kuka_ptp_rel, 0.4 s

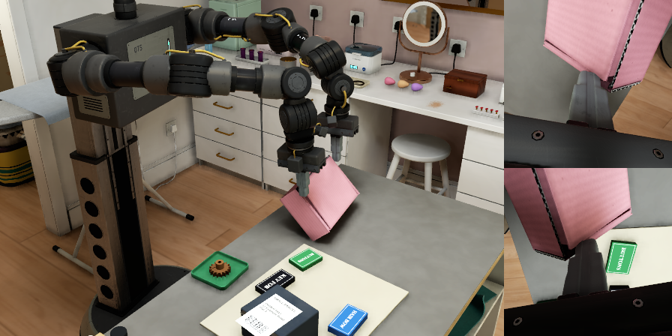R joints 99 4 -113 50 -73 20 -130, 676 -125 147, 7 6 -100, 100 -2 7, 0. L joints 98 -3 -115 41 -74 24 -134, 679 91 147, 6 -6 -100, -100 1 -6, 0. Torso joints 778. Base. Camera 1177 -1274 881, -44 77 -47, 88 48 -2

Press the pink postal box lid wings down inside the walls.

R: PTP_REL {A1 -0.29, A2 -3.34, A3 -3.44, A4 -7.26, A5 -0.38, A6 4.70, A7 -3.87}
R: GRIP(0.2)
L: PTP_REL {A1 0.55, A2 -3.35, A3 -8.79, A4 -5.09, A5 3.47, A6 9.08, A7 -0.29}
L: GRIP(0.2)
SET_torso({t1 -1.1})
